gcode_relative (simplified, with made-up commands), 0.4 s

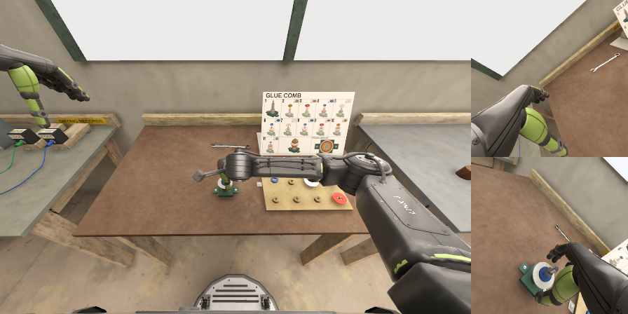R 458 42 67, 1 2 -100, 96 29 2, 70, tips 15 4 125, 24 89 125, 6 89 126, -10 41 65, -21 38 57. L 433 392 381, 0 0 -100, -100 0 0, 96, tips 15 12 123, 21 -106 124, 4 -106 125, -13 -107 122, -28 -104 102. Base. Head 0 46. Camera 104 3 562, 69 0 -72, 0 -100 0

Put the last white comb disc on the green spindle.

T1 G91 G1 X0.1 Y-0.1 Z11.2 A0.0 B0.0 C0.0 S70.3
T1 M100 (little) -0.4 -0.3 1.3
